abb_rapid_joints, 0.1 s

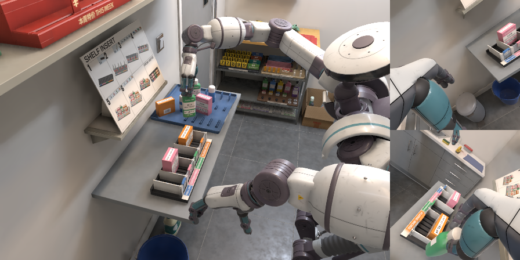R joints 136 44 -98 85 131 -71 -57, 766 -138 268, 1 1 -100, -6 100 1, 23, tips 22 35 153, 31 77 154, 6 81 154. L joints 77 129 -46 135 101 -42 21, 439 506 263, 0 0 -100, -100 0 0, 119, tips 22 14 152, 30 -130 154, 6 -130 154. Torso joints 395. Base. Camera 342 1014 972, 26 -75 -61, -95 -33 0
T_ROB_R: MoveAbsJ [135.9,43.8,-97.5,85.3,131.1,-71.4,-56.5], vmax, fine, tool0;
T_ROB_R: g_MoveTo 23.1;
T_ROB_R: Set_thumb [21.9,35.4,152.7];
T_ROB_R: Set_index [30.6,77.0,154.2];
T_ROB_R: Set_middle [5.8,80.9,154.2];
T_ROB_L: MoveAbsJ [77.2,128.8,-45.6,135.2,101.1,-42.3,20.7], vmax, fine, tool0;
T_ROB_L: g_MoveTo 119.0;
T_ROB_L: Set_thumb [21.5,13.7,151.9];
T_ROB_L: Set_index [29.9,-129.7,153.6];
T_ROB_L: Set_middle [5.8,-130.2,154.5];
Set_torso [394.6];
Set_base [0.0,0.0,0.0];

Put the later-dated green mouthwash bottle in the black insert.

T_ROB_R: MoveAbsJ [134.6,39.2,-95.5,82.3,133.0,-76.4,-62.6], vmax, fine, tool0;
T_ROB_R: g_MoveTo 8.2;
T_ROB_R: Set_thumb [24.5,56.5,146.6];
T_ROB_R: Set_index [29.7,63.5,149.4];
T_ROB_R: Set_middle [6.3,72.9,151.1];
T_ROB_L: MoveAbsJ [77.2,128.8,-45.9,135.3,101.1,-42.1,20.7], vmax, fine, tool0;
Set_base [0.0,-0.1,0.0];
